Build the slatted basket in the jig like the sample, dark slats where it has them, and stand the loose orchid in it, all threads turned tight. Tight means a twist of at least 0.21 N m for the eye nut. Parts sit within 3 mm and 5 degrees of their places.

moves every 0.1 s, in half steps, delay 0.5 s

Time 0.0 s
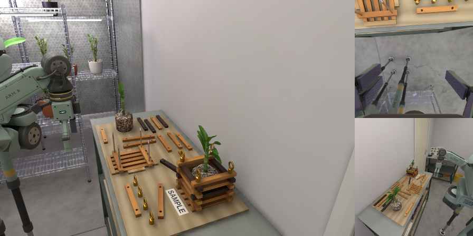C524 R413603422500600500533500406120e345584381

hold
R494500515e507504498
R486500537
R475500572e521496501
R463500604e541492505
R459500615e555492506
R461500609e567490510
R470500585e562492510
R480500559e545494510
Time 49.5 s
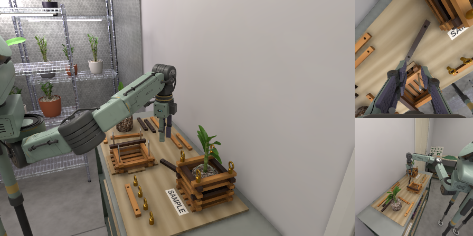C524 R488621466499600500465500406030e436580396

R500522500e501508496
R500508500500500500500
hold
hold
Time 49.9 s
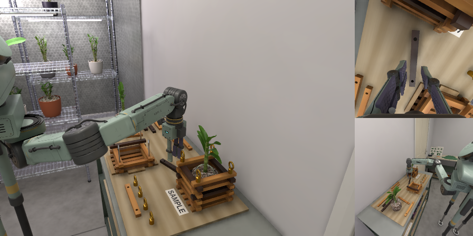C524 R497641461500600500431500428030e438587393

R498506499
R498514499
R498522499
R500524500
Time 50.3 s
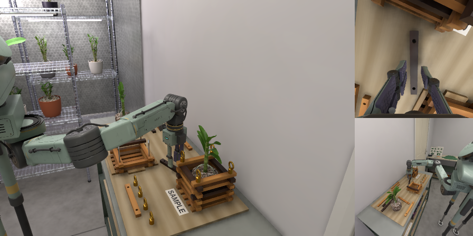C524 R497645461500600500429500430030e438589393

R500522500
R500514500
R500508500
hold
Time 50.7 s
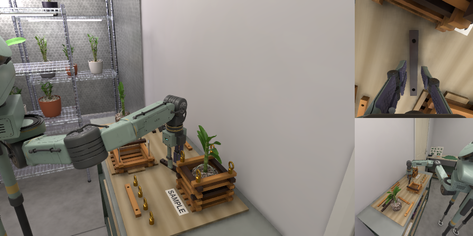C524 R497647461500600500429500430030e438590392

hold
hold
R500498500500500500479
hold
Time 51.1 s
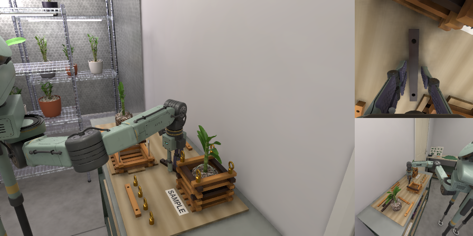C524 R497651461500600500429500430030e439592392

hold
hold
hold
hold
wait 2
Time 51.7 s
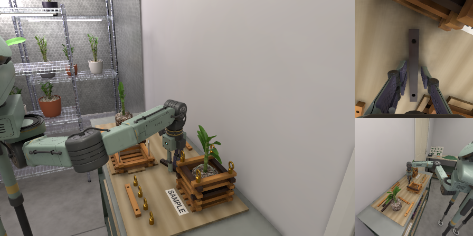C524 R497651461500600500429500430027e439592392

R500490500500498500500
R500470500500494500500
R495442496500478500500e491476501
R490418492500452500500e487470500
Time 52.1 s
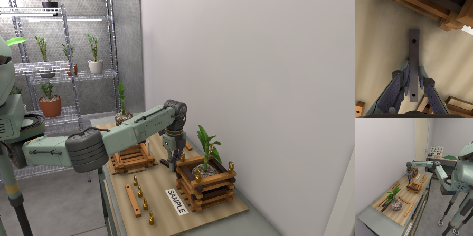C524 R497651461500600500429500430017e439592392

R480412484500432500500e482474491
R472416477500422500500e480482484
R464428471500422500500e477488476
R454434470499420502500e473492471
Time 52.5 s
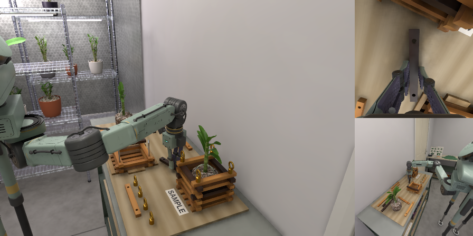C524 R497647461500600500431500428017e439591392

R443444470497422501500e471498468
R433452475497422501500e472502466
R416462490499436502500e471502468
R397472513499458502500e471494474
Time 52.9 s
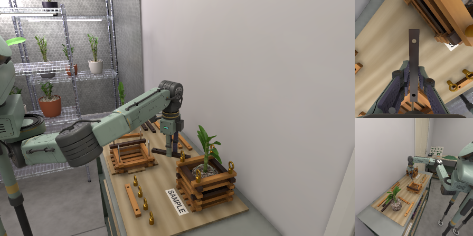C524 R492630458501600501472501404017e435586390

R391488534499480502500e478490485
R407504549e492486499
R434512544
R466512528
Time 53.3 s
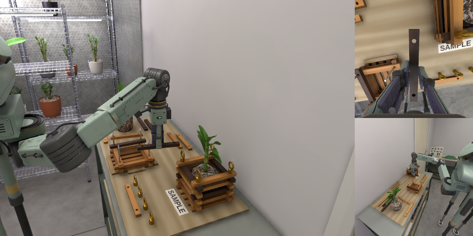C524 R480618452501600500527500404017e429585384

R489510513
hold
hold
hold
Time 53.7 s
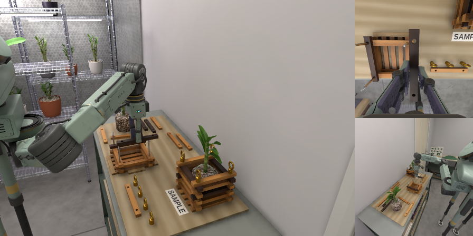C524 R460617459501600500540499408017e425583380

R498502499
R498504499
R500508500
R500512500
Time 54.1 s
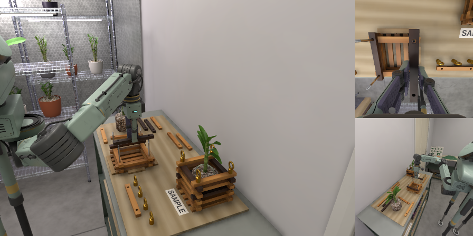C524 R457618461500600500539500408017e426583381

R500514500
R500518500
R500540500
R500564500e502526488
R500578500e503532486
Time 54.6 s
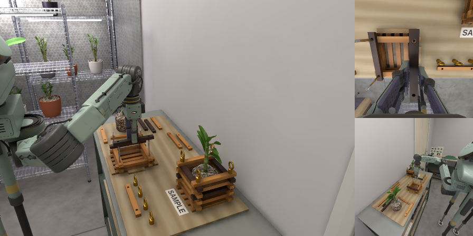C524 R457619461500600500539500408017e426583381

R500574500e503532486
R500552500e504524491
R500526500
R500506500
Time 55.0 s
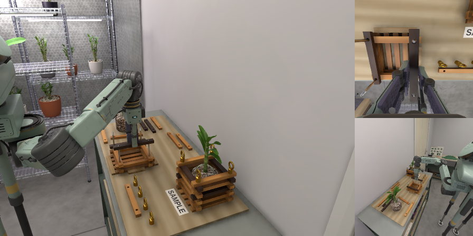C524 R457626461500600500539500408017e426586380

R500502500
hold
hold
R500502500500498500513
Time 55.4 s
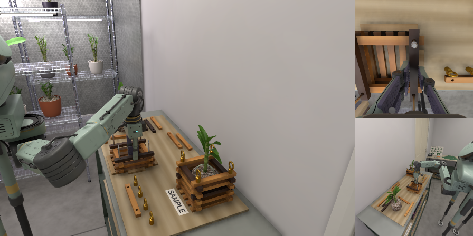C524 R457638461500600500539500408017e427592377

hold
R500502500500500500500
hold
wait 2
R500490500
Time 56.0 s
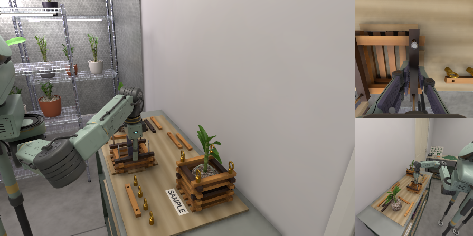C524 R457639461500600500540500408019e427592377

R500472500
R503442503500490500500
R505412508500476500500e505468521
R515398523500460500500e518464539
R527398542500446500500e537468561
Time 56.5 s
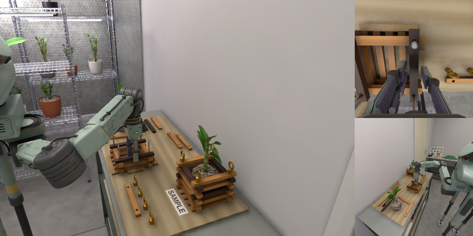C524 R457639461500600500539500408030e427592377

R543424563500440500500e555480580
R555458582500436500500e565492595
R563494594498436499500e567508600
R565522599500436500500e563522600
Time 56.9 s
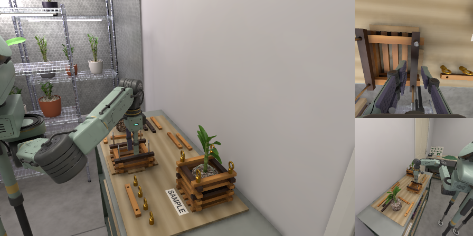C524 R458628462500600500546500411030e428589379

R562542596501436498500e555532593
R560554591501436498500e545532585
R559562588501436498500e532516580
R560568586501436498500e526518578
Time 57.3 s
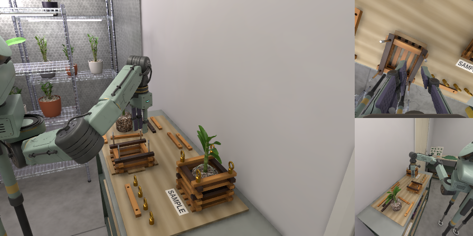C524 R465612473500600501577501436030e437584394

R556572583501436496500e526532578
R555578582501436496500e526544578
R549578574501446498500e521546574
R544574566501460498500e515540568
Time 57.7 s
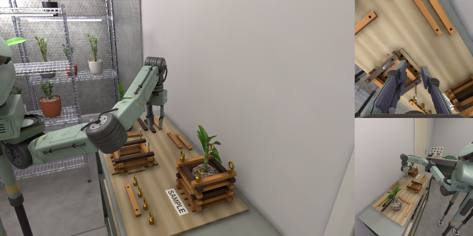C524 R478618493499600500597501476030e449589414

R531560548501478498500e508530548
R519540529
R508522512
hold
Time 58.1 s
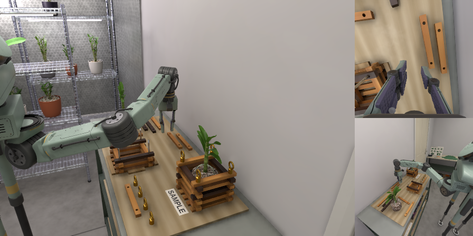C524 R489632509499600500598501521030e454595430

hold
hold
R502506501
R502514501
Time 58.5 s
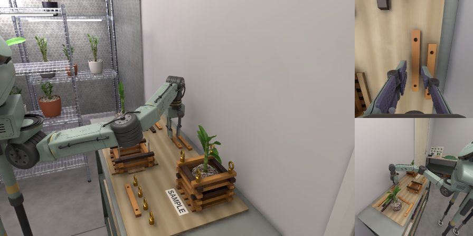C524 R496644520499600499592501539030e456601441

R500522500
R501526498
R501522498
R500514500
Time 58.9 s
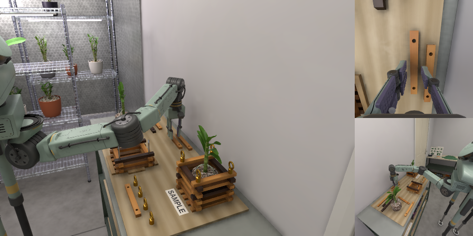C524 R496645520500600500592500539030e456602441

hold
R500502500
hold
hold
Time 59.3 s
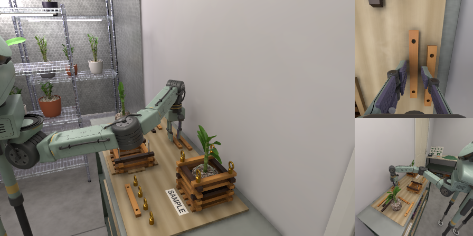C524 R497649520500600500592500539030e457604441

R500500500500500500479
hold
hold
hold
hold
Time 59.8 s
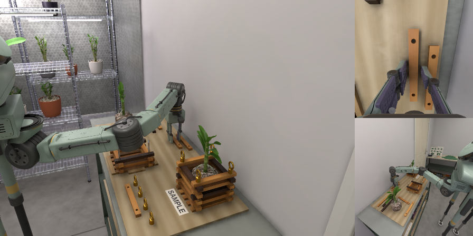C524 R497651520500600500592500539030e457605440

hold
R500490500
R498468499
R489440489e493466491
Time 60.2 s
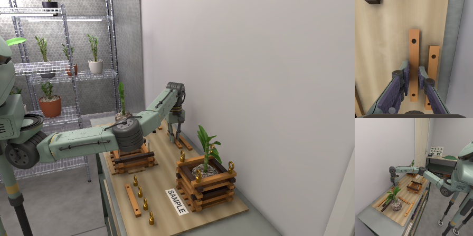C524 R497651520500600500592500539018e457605440

R476412472e488450474
R463404452500498500500e485450449
R448412434e484456434
R440428422
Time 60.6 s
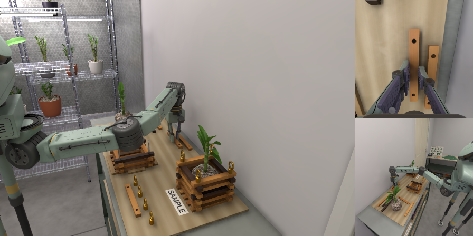C524 R497650520500600500592500539017e457605440

R432438415
R427448409e473480407
R424456405e466480404
R429468409e458476407
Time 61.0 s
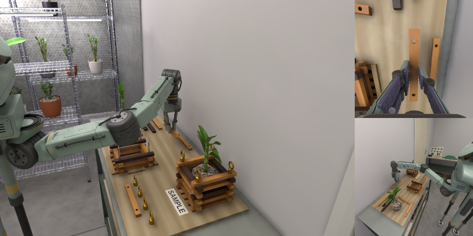C524 R491633513501600501592499539017e455596435

R438484421e452470416
R451494441e460478436
R473500469e478492466
R491504490
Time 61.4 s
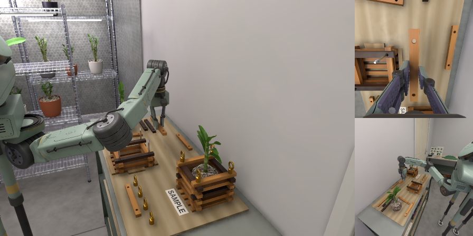C524 R477620496501600501592499539017e450590417

hold
R500502500
hold
hold
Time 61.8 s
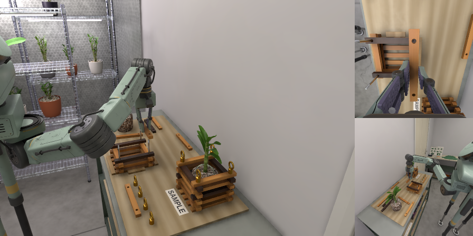C524 R465617481501600500592499539017e441585400

R502502501
R502506501
R502510501
R500512500
R500514500
R500518500
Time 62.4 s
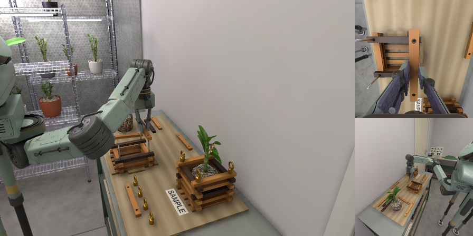C524 R465618481500600500592500539017e441586399

R501534498
R501552498e503524486
R500564500e503526486
R500560500
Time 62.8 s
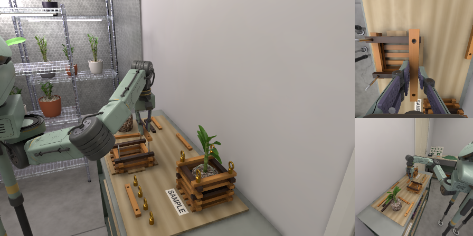C524 R465619481500600500592500540017e441587399

R500542500
R500522500
R500508500
hold
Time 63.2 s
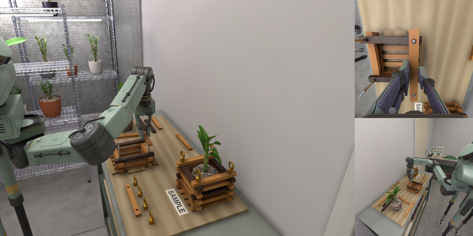C524 R465626481500600500592500539017e442590397

hold
R500502500500500500513
hold
hold
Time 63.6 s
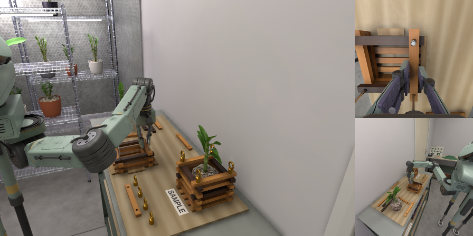C524 R465635481500600500592500539017e443594396

hold
hold
hold
R500486500
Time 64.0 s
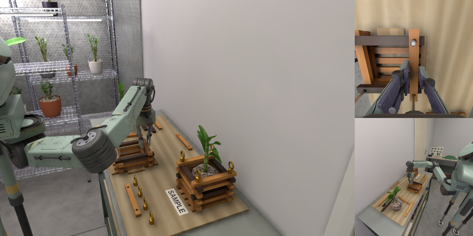C524 R465636481500600500592500539021e443594396

R498466499
R490438509e495466513
R475410521e493446525
R450410541e496440539
R426436562e501448549
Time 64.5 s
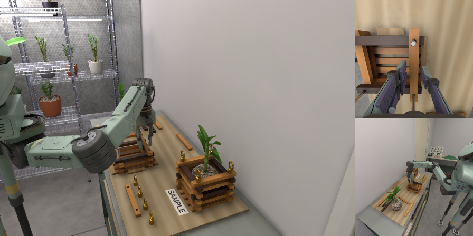C524 R465636481500600500592500539030e443595396

R407472578e506458558
R401500582e508468563
R401522582500502500500e525496571
R401536582e532512580
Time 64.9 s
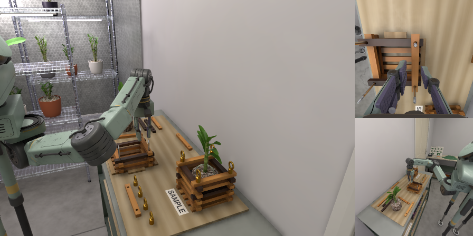C524 R463624483500600500592500539030e442588399

R404548579e532518587
R405556578e531526595
R407564576e526526597
R413570574e516520595
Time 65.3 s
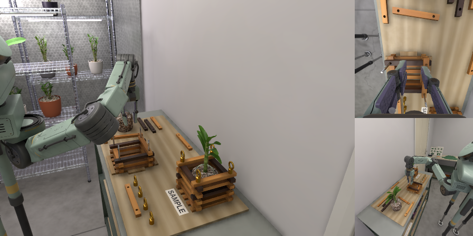C524 R446616497500600500592500539030e442579410

R420574566502502501500e517540596
R435574553e516548583
R456564537e509536557
R476544519
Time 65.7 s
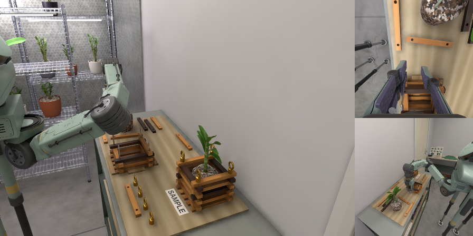C524 R426625513501600499592500539030e449581428

R491522507
R499508502
hold
hold
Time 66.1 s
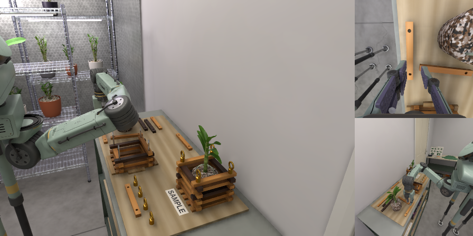C524 R410639527501600500593499538030e452588448

R502508501
R502514501
R500522500
R500524500
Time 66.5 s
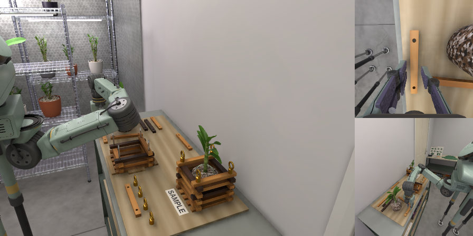C524 R407645529501600500593500538030e452590452

R500520500
R500514500
R500506500
hold
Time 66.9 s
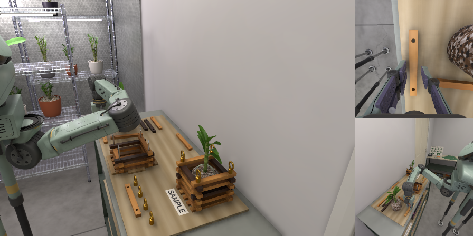C524 R407647530500600500593500538030e453591452

hold
R500500500500500500479
hold
hold
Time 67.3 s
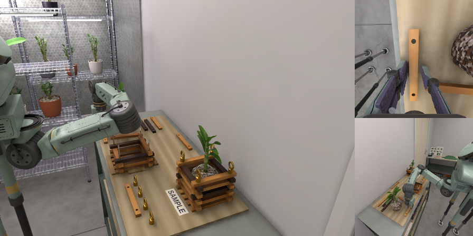C524 R407651529500600500593500538030e453593452

hold
hold
hold
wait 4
R500490500
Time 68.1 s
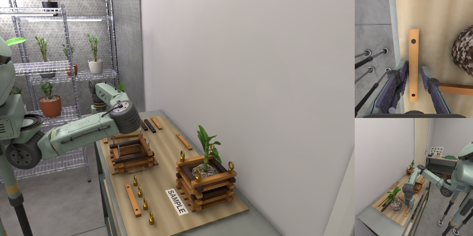C524 R407651529500600500593500538028e453593452

R500470500
R505440493e492470486
R510410480e491462473
R518396462499498502500e491462456
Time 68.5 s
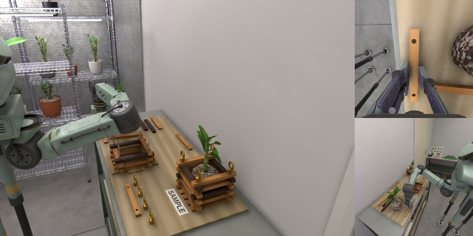C524 R407651529500600500593500538017e453593452

R527396444e493470440
R538408427e495480423
R543426414e494492414
R549438403e493502404
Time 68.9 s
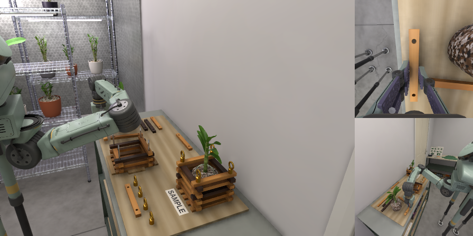C524 R407645529500600500593500538017e452591451

R553452398498498499500e491514403
R555462393e478504387
R556474391e465500378
R557486389e448492372
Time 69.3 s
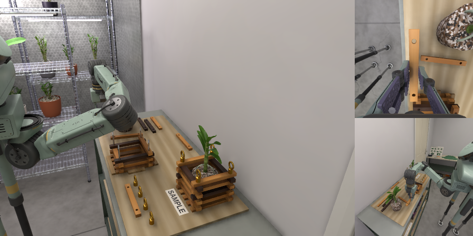C524 R412624519500600501592500539017e451585439

R557498387e434492369
R551512397e430494384
R541526419e437500410
R528532448e462510443
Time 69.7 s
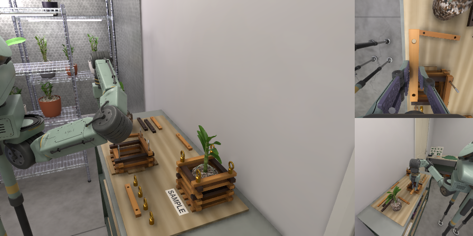C524 R423614498500600501592500539017e449586418

R514526473e483512472
R505514491
R501506498
hold
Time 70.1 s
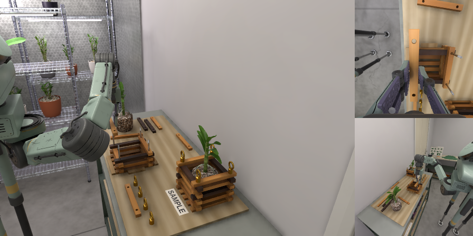C524 R434612476500600501592500539017e436585392

hold
R500502500
R499506502
R499510502
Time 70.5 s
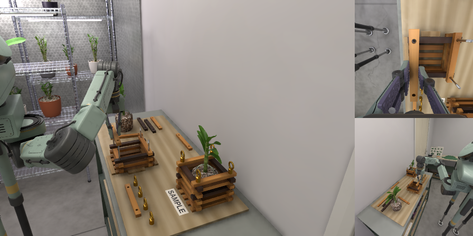C524 R437618469500600500592500539017e431587384

R502512501
R502514501
R500518500
R498534499
R501552498e502522490
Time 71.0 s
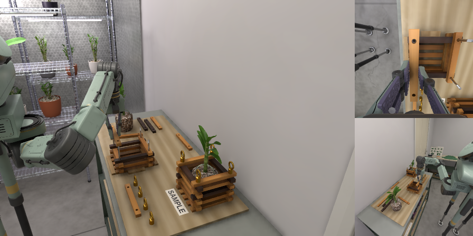C524 R437618469500600500592500539017e431588384

R500562500e495516485
R500560500e482494485
R500540500e483488487
R500520500e492494493
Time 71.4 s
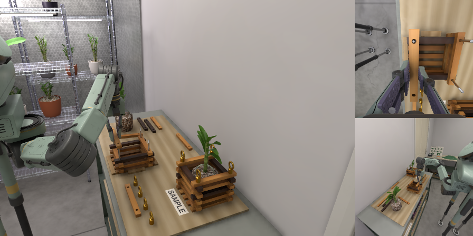C524 R438621469500600500592500539017e432589384

R500508500
hold
hold
R500502500500500500513
